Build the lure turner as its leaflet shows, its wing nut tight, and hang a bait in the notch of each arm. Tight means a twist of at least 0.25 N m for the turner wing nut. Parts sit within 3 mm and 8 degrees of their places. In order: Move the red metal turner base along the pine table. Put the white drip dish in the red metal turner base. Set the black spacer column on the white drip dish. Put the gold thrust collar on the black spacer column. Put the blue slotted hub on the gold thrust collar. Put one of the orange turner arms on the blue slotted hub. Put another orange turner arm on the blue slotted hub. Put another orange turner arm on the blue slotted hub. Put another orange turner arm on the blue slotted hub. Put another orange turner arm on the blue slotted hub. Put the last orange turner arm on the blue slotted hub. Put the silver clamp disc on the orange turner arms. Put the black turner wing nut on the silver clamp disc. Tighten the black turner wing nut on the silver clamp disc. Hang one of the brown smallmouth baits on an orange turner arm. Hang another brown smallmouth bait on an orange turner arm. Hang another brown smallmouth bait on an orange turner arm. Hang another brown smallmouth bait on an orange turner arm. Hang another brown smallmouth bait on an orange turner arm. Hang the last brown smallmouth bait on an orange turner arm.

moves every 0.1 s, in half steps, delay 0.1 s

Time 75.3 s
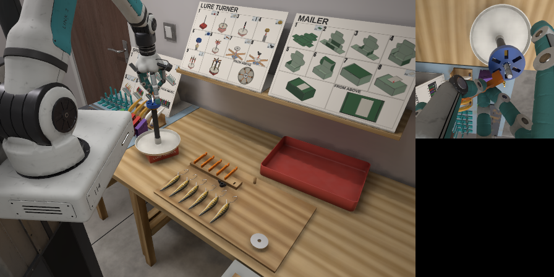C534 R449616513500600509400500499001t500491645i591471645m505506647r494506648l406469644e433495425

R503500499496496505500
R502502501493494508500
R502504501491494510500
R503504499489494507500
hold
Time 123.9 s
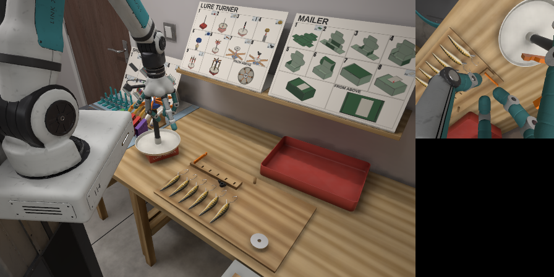C534 R466626470504600500558498582024t500480646i612464629m512516647r488516646l389464631e439487410

R551576512497410501500
R553582518497410501500
R556584523499410502500
R559584527499410502500
R561582527500410500500
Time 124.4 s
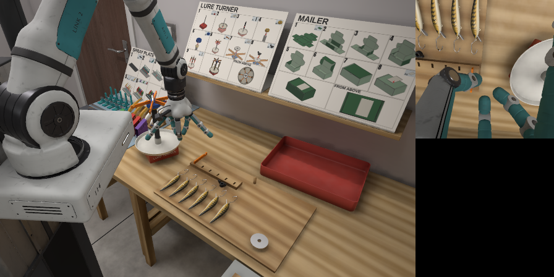C534 R480648475501600500478501597024t500480646i612464629m512516647r488516646l389464631e453502426

R557578526502414501500
R548564521502428501500
R535546515500446500500
R517522507501470498500
R504506501503490499500
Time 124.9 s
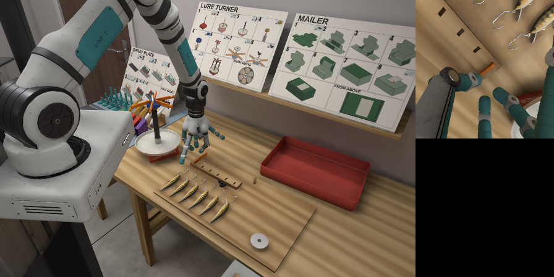C534 R493666480499600499423500564024t500480646i612464629m512516647r488516646l389464631e463517434

hold
R499498497500500500500
hold
hold
hold
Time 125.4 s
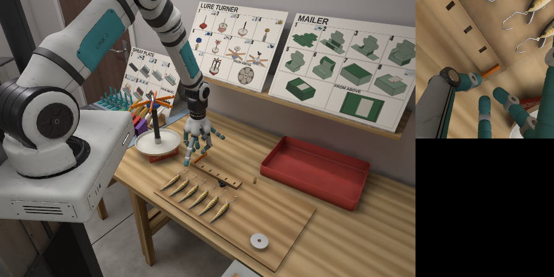C534 R493666481500600500422500562024t500480646i612464629m512516647r488516646l389464631e463517434

hold
R497496497
R496496499
hold
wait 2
R499520496t500503500m497497499r502498500
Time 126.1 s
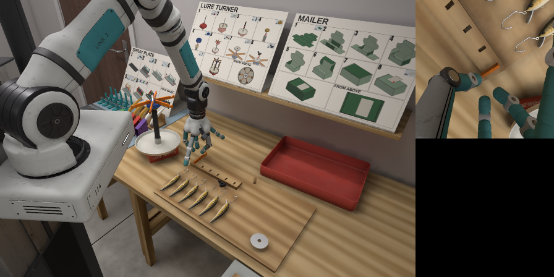C534 R493666481500600500422500562024t500480646i612464629m512516647r488516646l389464631e463517434

R499542496t500504500m497496499r503496500
R499548496500502500500t500504500m497496500
R499536497t500504500m497497500r503496500
R499520497t500504500m497496500r503496500
Rt500504500m497496500r503496500
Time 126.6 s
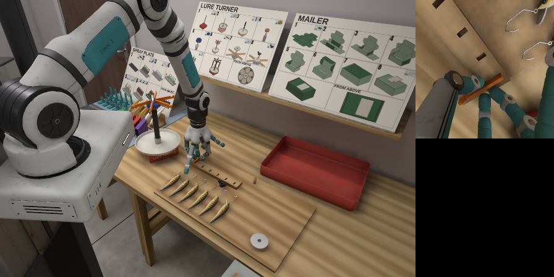C534 R493676480500600500422500563011t500486646i612464629m508511647r492511647l389464631e465524437

Rt500504500m497496500r503496500
Rt500504501m497496500r504495500
Rt500504500m496495501r505494501
Rt500501499m498498498
Rt500507495i498501502m495494494r505494494l500500499
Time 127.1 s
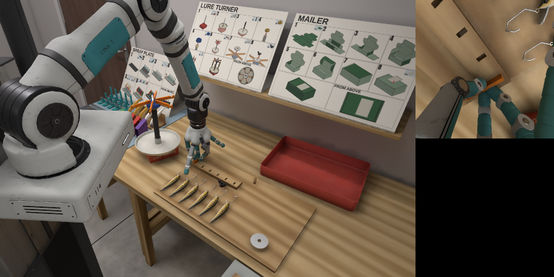C534 R493675480500600500422500563004t500489648i612464629m507508649r494507650l389464631e465524437

R499498497t500513491i495502505m491490490r508490489l503501502
R499484497t500517489i494502505m489488489r510488487l505502505
R499466497t500515490i494502505r510489489l505502504
R498454499i494502505m491488491r510488490l504502503
R497448501500496500500i494502505l504501503
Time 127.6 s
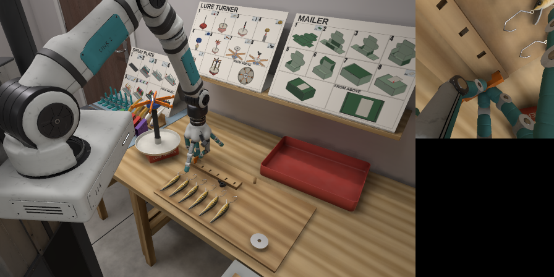C534 R493670480500600500422500563002t500491645i605466636m506507646r494506647l397467638e464520435

R495428511500486500500i494502505r510489491l506502504
R491406522500474500500
R486390538500458500500
R479384548500446500500i499500500m490487490l503501502
R473384552500438500500
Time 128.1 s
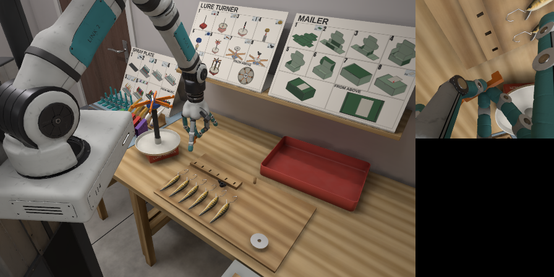C534 R491645488500600500407500537002t500491645i599468641m506507646r494507647l403469642e456506428

R466388555500434500500i499500501l502501501
R456394555500432500500i496501502r510490492
R444400554500432500500
R425412552500434500500i498501501l502500501
R407428549500436500500i497501502l503501501
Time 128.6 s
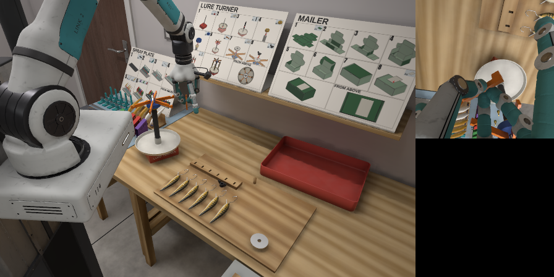C534 R477617503501600501403501475002t500491645i595469643m506507646r494507647l406469643e444497424

R390450544497436501500
R382470535499436502500
R381496520499434502500i499500500m489487490l503501501
R389512501500436500500
R415524482500446500500
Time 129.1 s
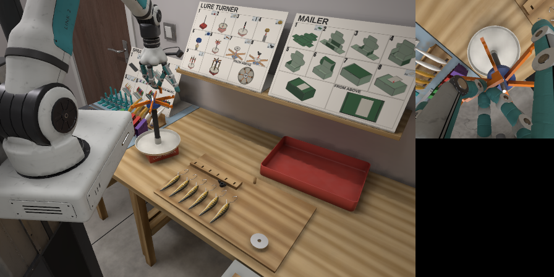C534 R447612511501600499435500424002t500491645i592470644m506507646r494507647l410471645e432495425

R450528472501460503500t499515491i498501501m489486489r510490492
R480518477501478503500
hold
R501500496
R501500498
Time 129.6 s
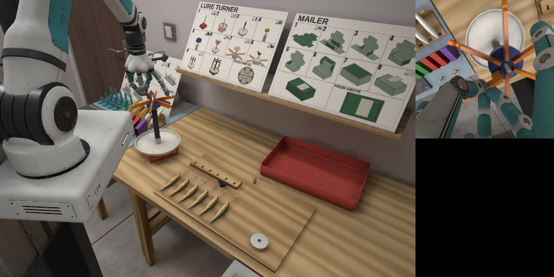C534 R440616508500600500451500413002t500492646i591471645m506507646r494507647l411471645e429494424

Rt499514490i499500500r510491492
hold
hold
hold
Rt499514491i499500500m488485488r509491493
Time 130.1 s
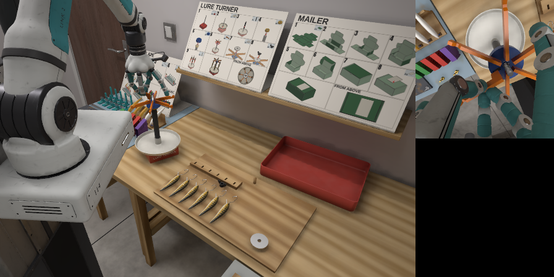C534 R440616508500600500451500413002t500492645i589471645m505507646r494507647l411471645e429494424

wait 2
R503500499496498501500
R504502499489496501500
R504504499487496502500
R504504501489496503500t499514491m488485487r509492493
R501504498t499514491
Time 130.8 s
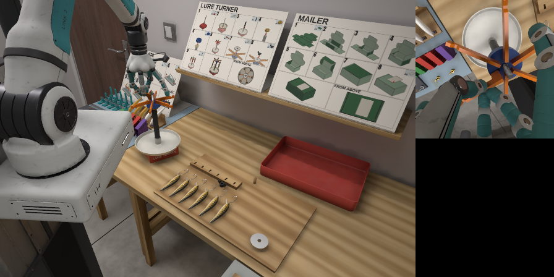C534 R440617508499600493453493412002t500492645i588471645m505507646r494507648l411471645e430498428

R499504496498498499500t499514491
R497504495t499514491r509492494
R499504496t499514491m487485487
R501504498t498514491
R501504498t499514491m489485488r510487489
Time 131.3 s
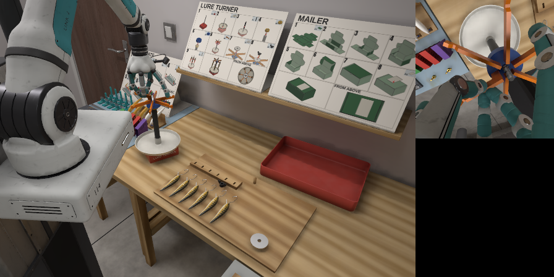C534 R440618508499600491454491412002t500492645i588471645m505507646r494507648l411471645e430498429

Rt499514492
Rt499514491m488485487r511488489
Rt499514491r511488490
Rt499515491
Rt499514491
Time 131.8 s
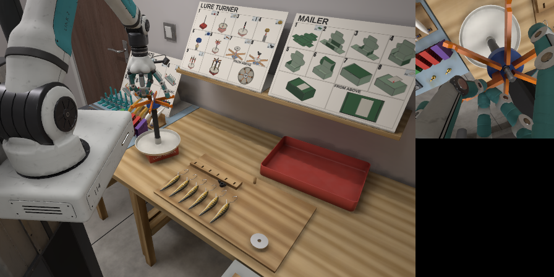C534 R440619508499600491454491412002t500491645i588471645m505507646r494507647l411471645e430498429

R503494497505500506500t499514491m489485488
R503490497509498511500t498514491
Rt498515491
R501498496t498515491
R497502497t498515490
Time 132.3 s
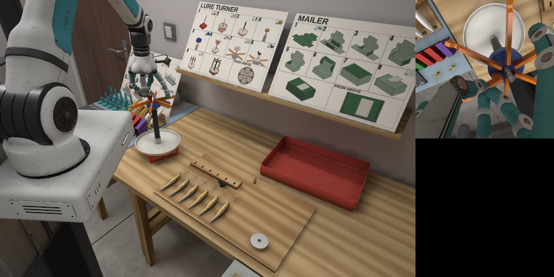C534 R441618508494600495455493411002t500491646i588471645m505507646r494507647l411471645e431497428

R497504497t498515490
R499504496t498514490m489484487
R501504496t498514491r511488490
Rt498514491
Rt498514491
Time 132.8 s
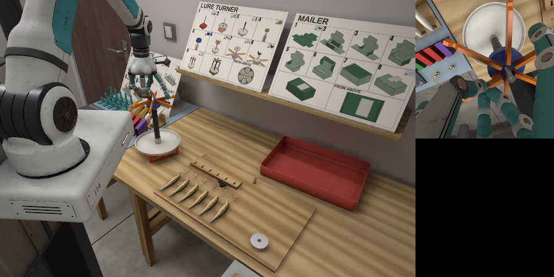C534 R440619507494600495455493411002t500491645i588471645m506507646r494507647l411471645e431497428

Rt498514491
Rt498514491
Rt498514491
Rt498514491
Rt498514491
Rt498514491
Rt498514491
Rt498514491
Rt498514491
Rt498514491
Rt498514491
Rt498514491
Rt498514491m490483487
Rt498514491
Rt498514491
Rt498514491
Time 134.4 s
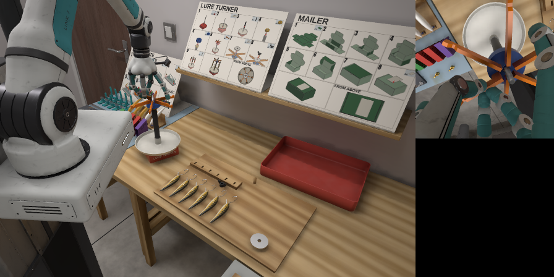C534 R440619507494600495455493411002t500491645i588471645m506507646r494507647l411471645e431497428

Rt498514491
Rt498514491
Rt498514491
Rt498514491
Rt498514491
Rt498514491
Rt498514491
Rt499514491
Rt499514491r511489490
Rt499514491
Rt499514491
Rt499514491
Rt499514491
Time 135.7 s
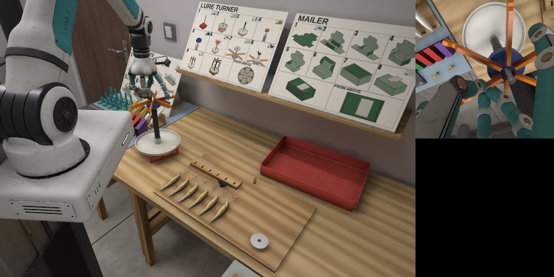C534 R440619507494600495455493411002t500491646i588471645m506506646r494507647l411471645e431497428

R499504497501502498500t499514491
R499510497501502496500t499514491
R499512497500502494500t499514491
R499510497500502492500t499514491
R499506497t499514491
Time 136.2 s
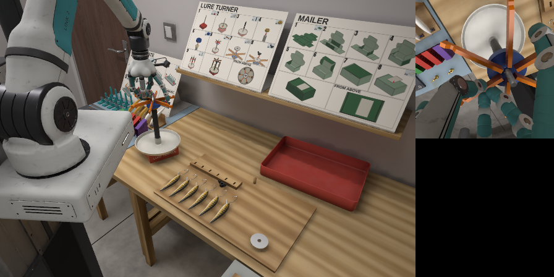C534 R440621507498600495453495412002t500491646i588471645m506506646r495507647l411471645e430498429

Rt499514491
hold
hold
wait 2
R501500496
hold
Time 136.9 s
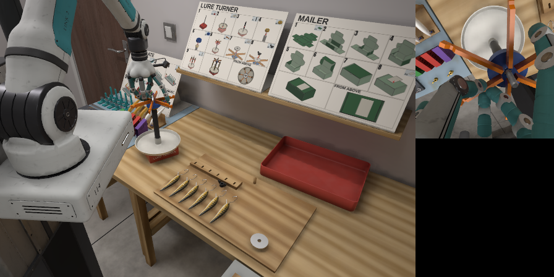C534 R440622507499600495453495412002t500491646i588471645m506506646r495507647l411471645e430498429

hold
Rt499511494m492486490r509491493
Rt500504498m497494497r503496498
Rt500500499m500501500r500501500
Rt500500499
Rt500500499m500500499r500501499
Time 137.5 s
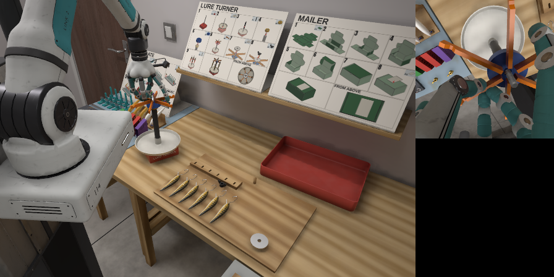C534 R440622507499600495453495412005t500490646i588471645m507508647r494508648l411471645e430498429

Rt500499500m501500499r500500499
R501500498t500497500i502499499m502502499r499502499l498499499
Rt500493500i508497496m503505500r496506499l492497496
R499498497500502500500t500490501i516495491m504507501r495507500l485495491
R499498497t500494501i516495490m503506501l484495490
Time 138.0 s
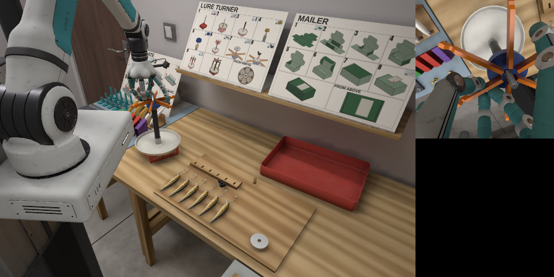C534 R440622507499600495453495412013t500484646i593469643m509511646r491511646l406469643e430498429

Ri514496490l486495490
Ri510497492l491497493
Rr500501500l494498495
hold
Rm500501500
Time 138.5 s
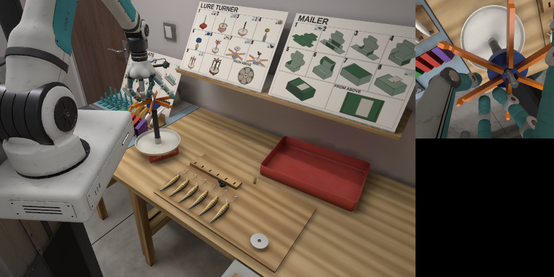C534 R440622507499600495452495412023t500480647i611464630m512515647r488516647l388463630e430498429

Ri501500499
hold
R501482498t500497500m502503500r498503500
R501454498t500493500m504506500r496505500
R504438493t500490500m506508500r494508500
R510442486500502500500t500489500m507509500r493509500
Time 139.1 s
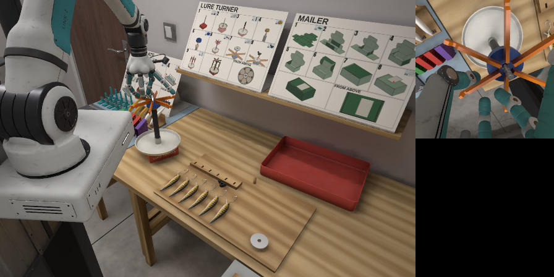C534 R440614507499600495452495412035t500473647i612464629m515521646r485520647l388463630e430495425

R528458471498510499500t500489500m507509500r493510500
R551478449499520497500t500489500m507510500r493510500
R570498428501526498500t500489500m507510500r493510500
R583510415501532498500t500492500
R587520409501534498500
